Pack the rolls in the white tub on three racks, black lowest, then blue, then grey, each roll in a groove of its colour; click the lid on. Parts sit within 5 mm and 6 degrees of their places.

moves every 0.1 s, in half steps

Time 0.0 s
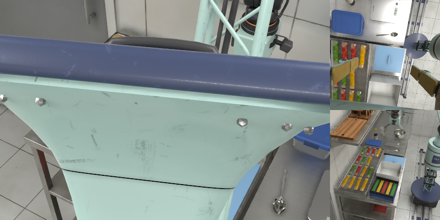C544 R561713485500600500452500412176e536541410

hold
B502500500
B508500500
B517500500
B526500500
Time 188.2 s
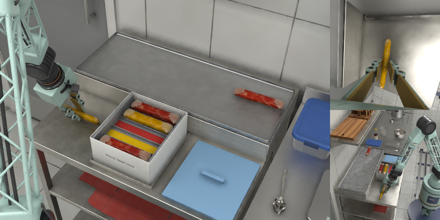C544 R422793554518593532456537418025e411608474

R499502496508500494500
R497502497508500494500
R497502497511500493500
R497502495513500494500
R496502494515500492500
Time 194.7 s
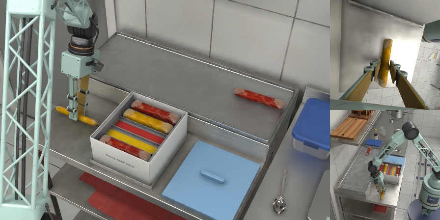C544 R422793555486595474455470416034e426625499

R496500492518500489500
R496500492523500487500
R495498490526500486500
R496498492528500486500
R496498494521500488500
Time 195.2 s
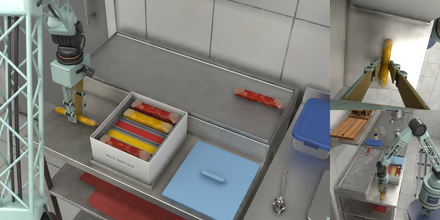C544 R421794553497600495453494412033e421615486

hold
hold
hold
R500500500500500500500
R499500497500500500521
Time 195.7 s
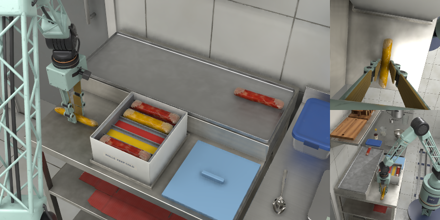C544 R420793553500600499453499412033e419614483

R496500492
R493500489500500500500
R493498489
R495496490
R497494490
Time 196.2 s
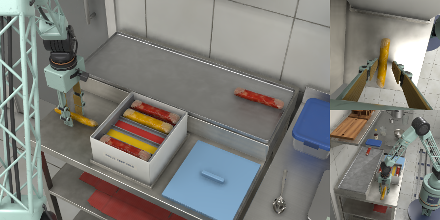C544 R419793551500600500453500412055e418613482

R496494492
R496494492500500500500
R496494492
R496494492
R495496496
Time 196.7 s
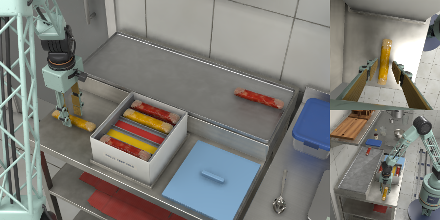C544 R418791548500600500453500412055e418611479

R496496499
R501496503
R504498506
R506500508
hold
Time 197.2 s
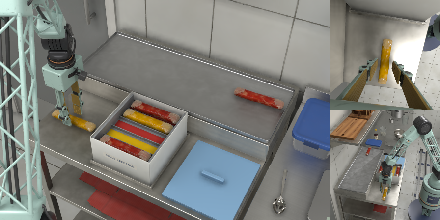C544 R418790549500600500453500412055e418611479

R501500503
hold
hold
R501506498
R501510496
R501514496
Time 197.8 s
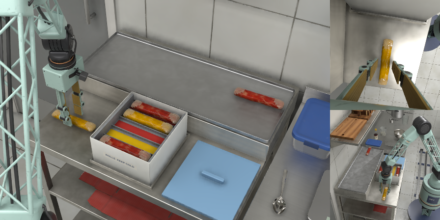C544 R419792549500600500453500412055e418612480

R501512498500500500494
R500508500
R500504500500500500479
R500502500
R499504502
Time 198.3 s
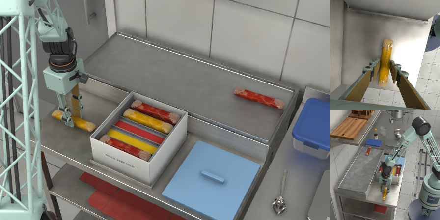C544 R419794549500600500453500412038e418612481

hold
hold
hold
R500492500500500500497
R500482500
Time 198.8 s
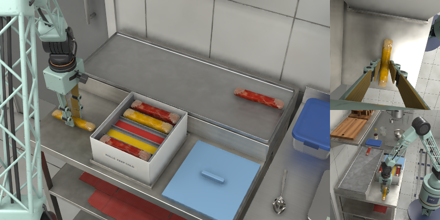C544 R419793549500600500453500412034e418612481

R500468500
R500462500500500500496
R500462500500500500509
R500470500
R500484500
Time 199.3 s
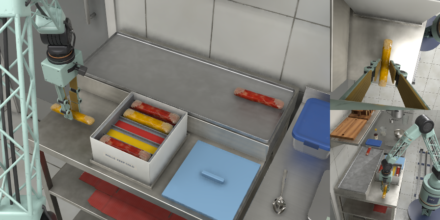C544 R419784549500600500453500412033e418608474

hold
hold
hold
hold
hold
R500486500
